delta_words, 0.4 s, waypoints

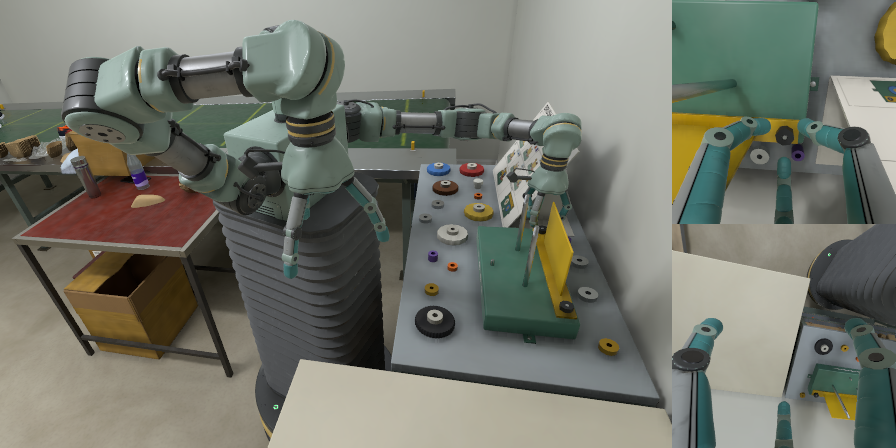R -47 332 485, 0 100 0, 55 0 84, 142, tips 0 -82 147, 71 41 147, -71 41 147. L 486 634 928, -8 100 -4, -32 1 95, 47, tips 0 26 146, 22 -13 147, -36 -21 147. Base. Camera 736, -5 54 84, 100 10 0

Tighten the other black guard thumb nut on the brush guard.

R right 0 L right 15 down 17 near 4 tipnear 1 ccw 3 tipleft 1 close 13t500495499i494504498m512506498 B500500500
